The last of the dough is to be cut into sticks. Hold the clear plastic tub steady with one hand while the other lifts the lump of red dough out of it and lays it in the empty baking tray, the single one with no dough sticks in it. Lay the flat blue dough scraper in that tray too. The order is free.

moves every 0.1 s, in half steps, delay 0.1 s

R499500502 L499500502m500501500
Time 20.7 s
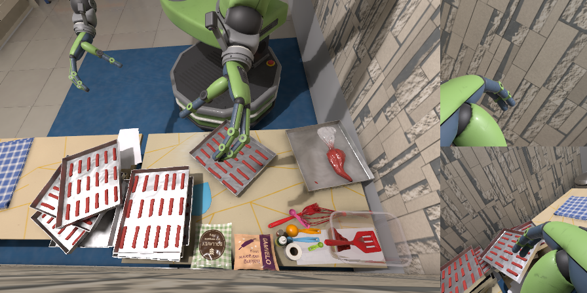C560 R387625397556559442425506434118t515472641i523610644m506610644e373509490 L483590311432549445441509581118t515527641i523390644m506390644e539490401

L499508502497494501500t500495502i500506500m500506500
L500518500496484501500t500489502i500512500m500512500
L499534497493474502500t500489502i500512500m500512500
L497542497492464504500t500492503i500512500m500512500
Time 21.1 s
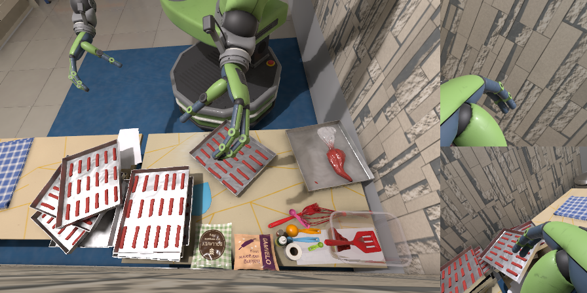C560 R387624397556559442425506434118t515472641i523610644m506610644e373509490 L483593310437548438435511575102t515518643i523401644m506401644e538492396

L497550497490460503500t500490500i500512500m500512500
L497554497491458501500i500512500m500512500
L497554497491456501500t500495498i500512500m500512500
L495552496490456503500t500495500i500511500m500511500
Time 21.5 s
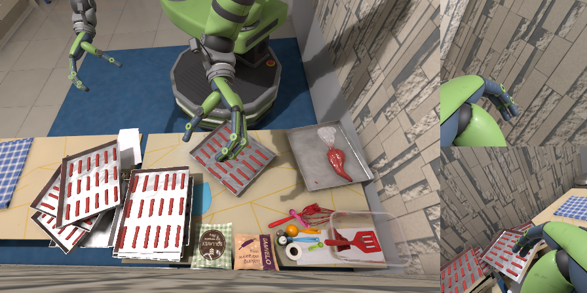C560 R387624397556559442425506434118t515472641i523610644m506610644e373509490 L484602308455543422417513554079t515510646i523416644m506416644e531504378

L495552496489456502500t500493499i500505500m500505500
L496552494489456502500t500491499i500504500m500504500
L496552492490456503500t500493500
L494552492494456504500t500500499i500501500m500501500
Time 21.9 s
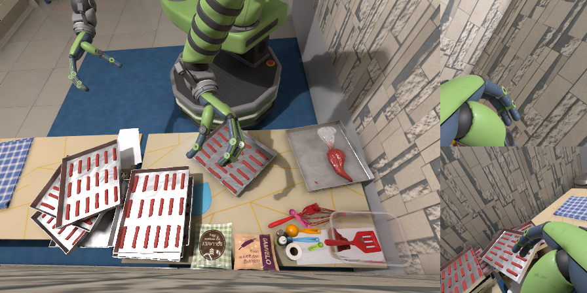C560 R387624397556559442425506434118t515472641i523610644m506610644e374509490 L484612306479537409405514528064t515501645i523423644m506423644e520519364

L494552494496458505500t500491502i500507499m500504499
L494552494500458506500t500497500i500501500m500501500e434554471
L494550494503458510500t500493502i500503500m500502500e424534487
L492546493507458511500t500499500i500497501m500498501e422520499
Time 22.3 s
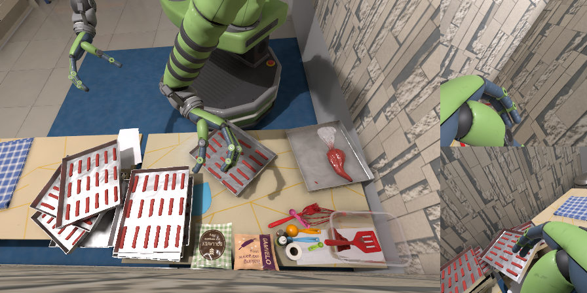C560 R387624397556559442425506434118t515472641i523610644m506610644e373509490 L484621305503536407400510501055t515496646i523426644m506425644e508531357

L492544493511460512500i500498500m500499500e443518500
L494542494514462513500
L494540494520464517500
L493536496521466520500
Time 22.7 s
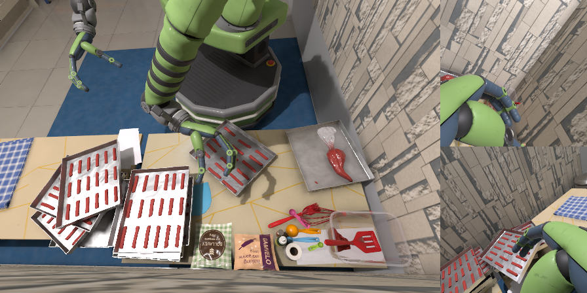C560 R387624397556559442425506434118t515472641i523610644m506610644e374509490 L484630304523545413403502476056t515495646i523424644m506424644e501535356

L495532496525470521500
L497530497526474524500
L498526495528476524500
L497522497530478525500
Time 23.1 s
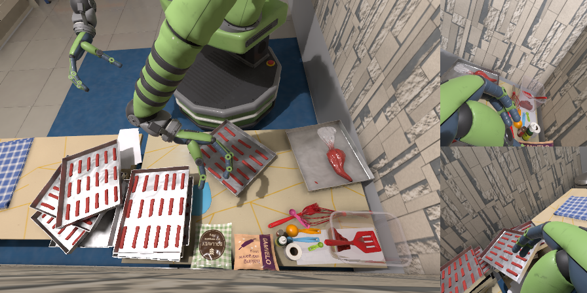C560 R387624397556559442425506434118t515472641i523610644m506610644e374509490 L483637303530562427409494458056t515495646i523424644m506424644e504537355

L497520497530480525500
L499520497529482527500
L499520497529482527500
L499520497531482527500
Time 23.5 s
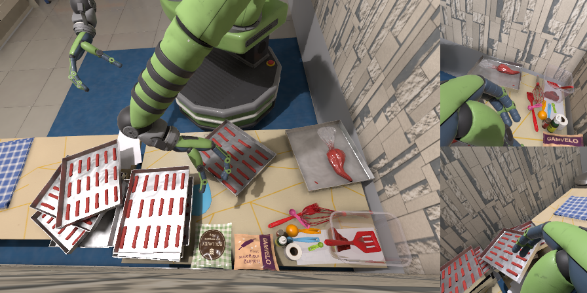C560 R387624397556559442425506434118t515472641i523610644m506610644e373509490 L483642304527579445417489445056t515495646i523424644m506424644e509538354

L499520497531482527500
L501522498529482527500e540526488
L501522498528482529500e540528488
L501522496528482529500
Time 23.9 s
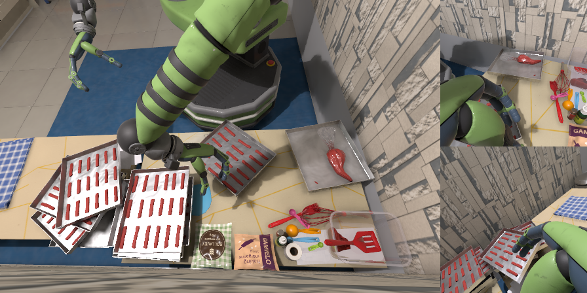C560 R387624397556559442425506434118t515472641i523610644m506610644e373509490 L482646304517592464427487433056t515495646i523424644m506424644e516543352

L501522496529484527500
L501524498531484527500
L501524498531482527500
L503524499529482527500
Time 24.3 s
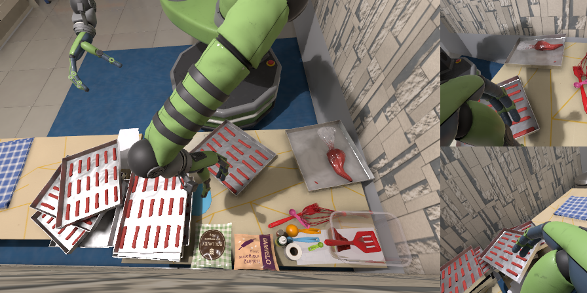C560 R387624397556559442425506434118t515472641i523610644m506610644e373509490 L481651305503599485437490423056t515495646i523424644m506424644e522550350

L501524496529482527500
L501526498529482527500
L501528498529482527500
L503526499529482527500e522572491
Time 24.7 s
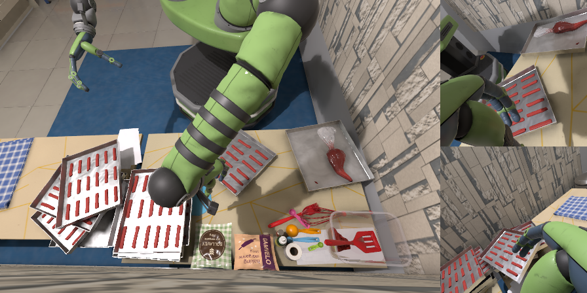C560 R387624397556559442425506434118t515472641i523610644m506610644e374509490 L481656305487599503448496415056t515495646i523424644m506424644e526560348

L503526499529482527500e522580493
L504528499529482527500e515580494
L502526501527484526500e503568497
L502522501523486520500
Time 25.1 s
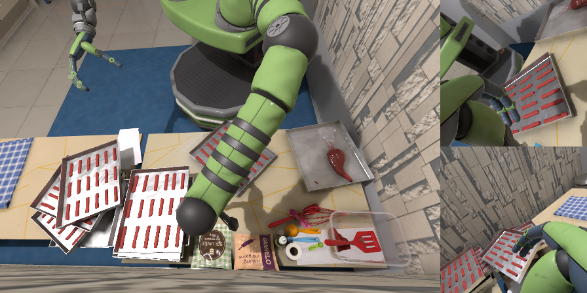C560 R387624397556559442425506434118t515472641i523610644m506610644e373509490 L480660305469593519458505409056t515495646i523424644m506424644e529574346

L500514500514490513500
L500508500
R501502503
hold
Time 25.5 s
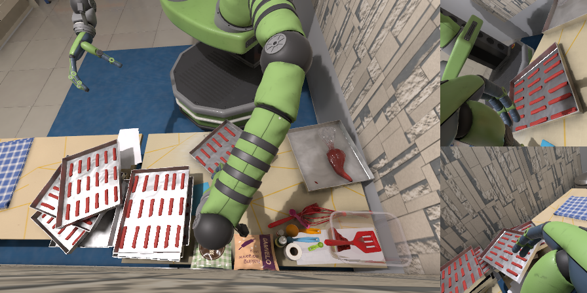C560 R387625397556559442425506434118t515472641i523610644m506610644e374509491 L480662305463590524462508408056t515495646i523424644m506424644e528579346

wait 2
R499506502 L501504503
R499520502e500516500 L501518503e500518500
R499536502e502532501 L499534502e498534499
R500542500e503540503 L499542502e498542499
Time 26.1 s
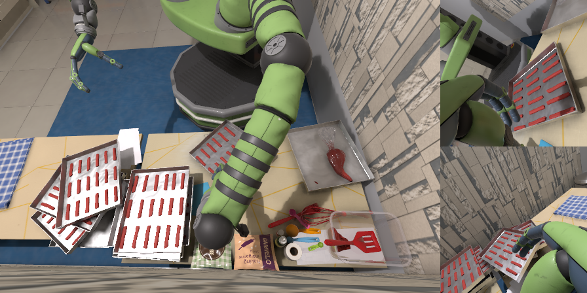C560 R387628397556559442425506434118t515472641i523610644m506610644e373513490 L480666306463590524462508408056t515495646i523424644m506424644e528583346

R500532500e502532505 L500532500e498532499
hold
R501506503
R501502503 L499500502
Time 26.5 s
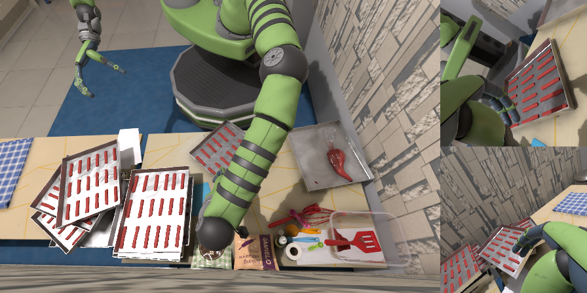C560 R387632397556559442425506434118t515472641i523610644m506610644e374517490 L480669305463590524462508408056t515495646i523424644m506424644e528587346

hold
hold
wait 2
Le504512499
Le510520501
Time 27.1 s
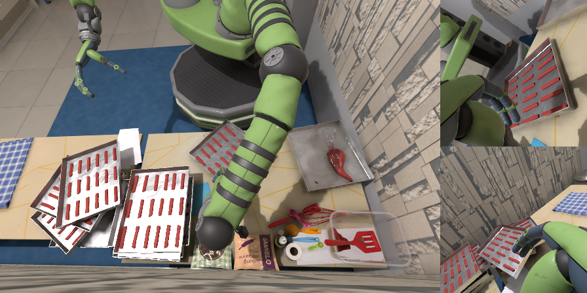C560 R387632397556559442425506434118t515472641i523610644m506610644e373517490 L480670305463590524462508408056t515495646i523424644m506424644e528587346

Le514526503
Le510524501
hold
hold
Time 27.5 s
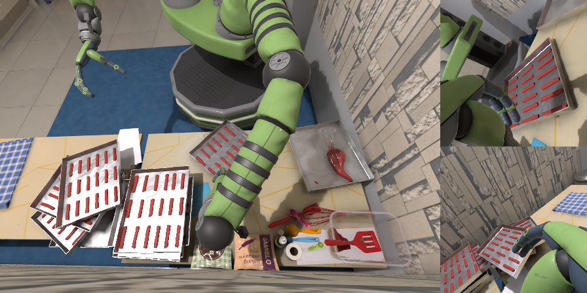C560 R387632397556559442425506434118t515472641i523610644m506610644e374517490 L480670306463590524462508408056t515495646i523424644m506424644e530592347

hold
L489514502
L478528503
L460546505499502502500
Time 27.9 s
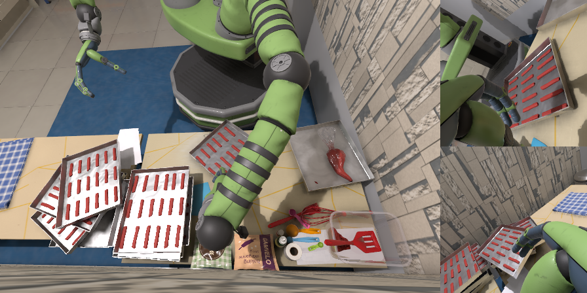C560 R387632397556559442425506434118t515472641i523610644m506610644e374517490 L479671306463590524462508408056t515495646i523424644m506424644e529593347

L454556505
L452564505
L463562502500500500500
L472554503
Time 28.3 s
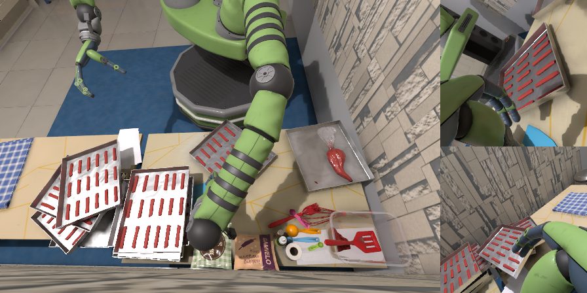C560 R387632397556559442425506434118t515472641i523610644m506610644e374517490 L471682306462589524461508408056t515495646i523424644m506424644e518602347

L480542502
L489526501
hold
hold
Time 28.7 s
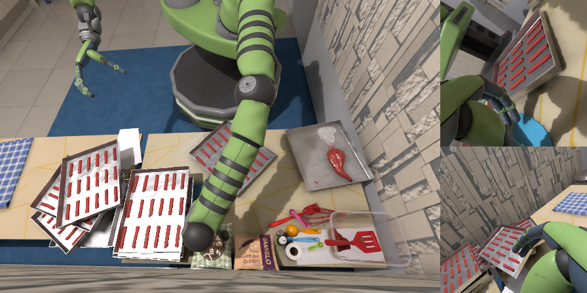C560 R387632397556559442425506434118t515472641i523610644m506610644e374517490 L467689306462589524461508408056t515495646i523424644m506424644e513606348

hold
L499500502
L499504502
L499508502
L500512500
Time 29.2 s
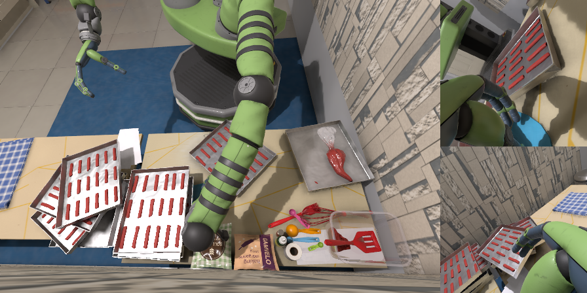C560 R387632397556559442425506434118t515472641i523610644m506610644e374517490 L467689306462589524461508408056t515495646i523424644m506424644e513607348

L499512502
L499512502
L500510500
L500510500
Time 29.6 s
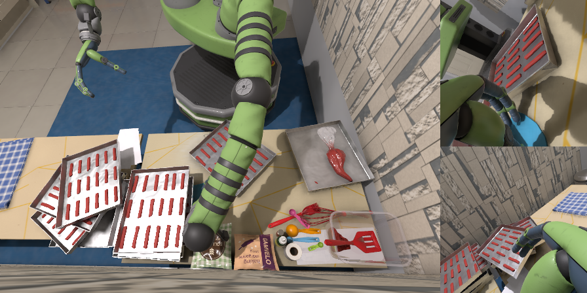C560 R387632397556559442425506434118t515472641i523610644m506610644e374517490 L467692306462589524461508408056t515495646i523424644m506424644e511609349

L499512502
L499500502
hold
Lt501501500
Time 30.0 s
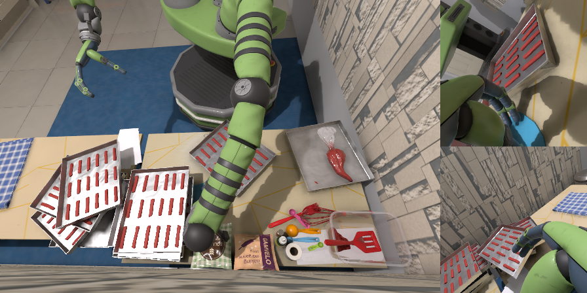C560 R387632397556559442425506434118t515472641i523610644m506610644e374517490 L467692306462589524461508408056t514495646i523424644m506424644e511609349

Lt501501500
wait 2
L501506503501500498500
L501510504501498498500
L505510516501488498500
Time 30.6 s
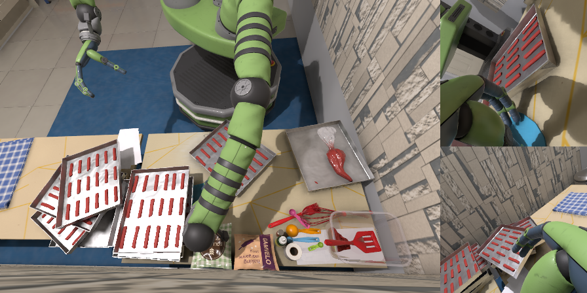C560 R387632397556559442425506434118t515472641i523610644m506610644e374517490 L467692306462590524461508408057t514496645i523424644m506424644e511609349

L509508530501476498500t502500500
L513508542502466501500t503499500
L515508549502460501500i500498500
L514508551502458501500t504497501i500498501
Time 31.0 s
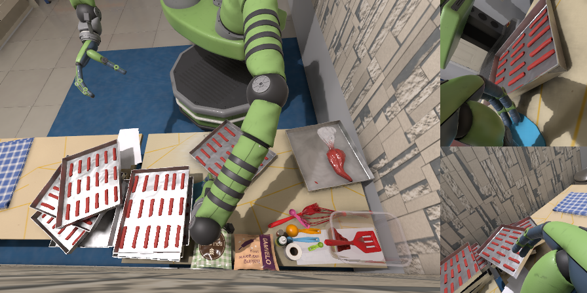C560 R387632397556559442426506434118t515472641i523610644m506610644e373517490 L468692311459590517476508403058t513497645i523425643m506424644e530605349

L509508554503458499500
L500506555503458499500t505497501i501498501
L493508559502460501500i501497501
L484508558502462501500t505496501
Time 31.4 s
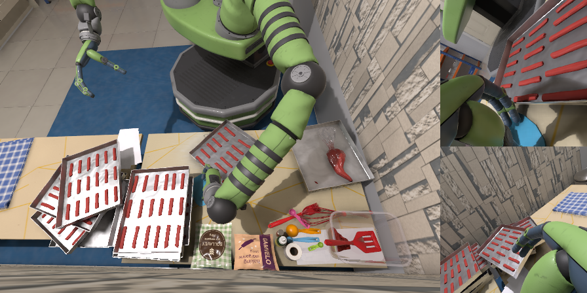C560 R387632397556559442426506434118t515472641i523610644m506610644e373517490 L469692319457590506503508400058t514497645i523424644m506424644e549601352

L479508556502466501500
L473508554502468501500t504495501
L469508553502470501500
L466508550504472501500t503495501
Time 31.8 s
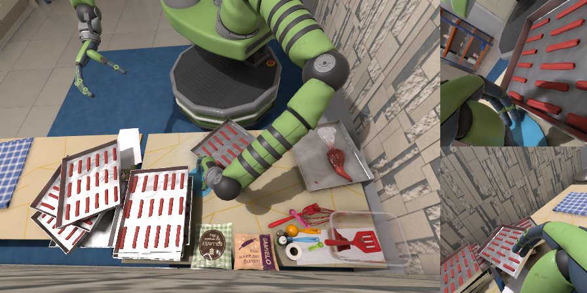C560 R387632397556559442426506434118t515472641i523610644m506610644e373517490 L465692328456590496524507403058t516497645i523423644m506424644e558598356

L464508545504478501500
L461508541502482501500t502495501
L455508538502488501500
L454508535502496501500t502494501
